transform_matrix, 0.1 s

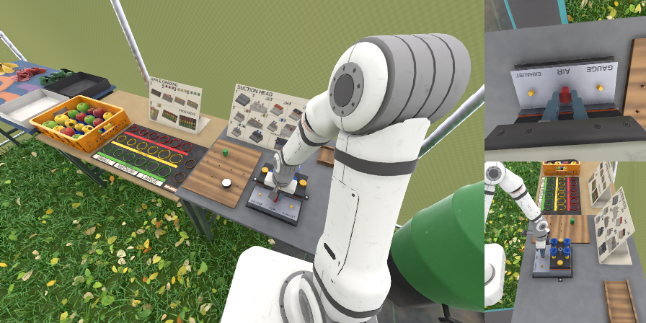R 383 143 83, 0 0 -100, 12 99 0, 20. Base. Camera -3 172 737, 62 19 -76, 29 -96 0
matrix: -0.993 0.119 0.002 0.383 0.119 0.993 -0.002 0.143 -0.002 -0.002 -1.000 0.083; gripper: 0.020
base: 0.000 0.000 0.000

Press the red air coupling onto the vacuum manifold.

matrix: -0.993 0.119 0.001 0.383 0.119 0.993 -0.002 0.143 -0.001 -0.002 -1.000 0.076; gripper: 0.000
